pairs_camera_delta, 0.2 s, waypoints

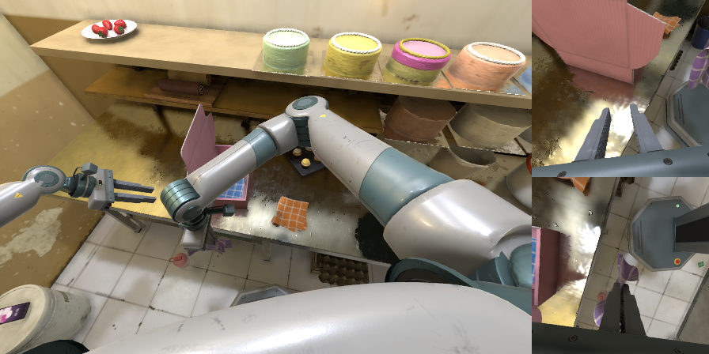R -172 199 615, -1 58 81, -3 81 -58, 3. L -413 64 699, 57 21 80, 46 73 -51, 35. Base. Head -11 54. Camera 761, 0 -58 -81

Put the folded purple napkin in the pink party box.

R: position x=+1 y=-4 z=+3 grip=-3 | base forward=+0 left=+0 turn_left=+0.0
